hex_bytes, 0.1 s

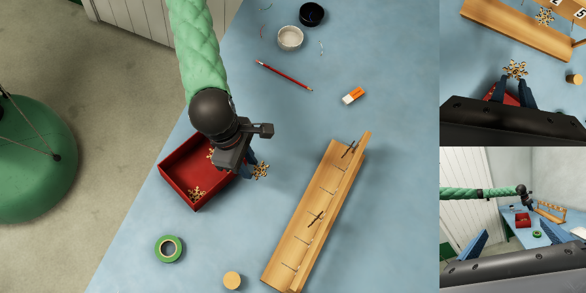R -437 763 52, 70 7 71, 71 -11 -69, 110. L 61 936 330, 38 90 -21, -37 -6 -93, 26. Camera 1042, 0 93 38, 100 0 0

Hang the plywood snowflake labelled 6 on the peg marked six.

8008007FF8008008000008647D78717E68D07CECBA
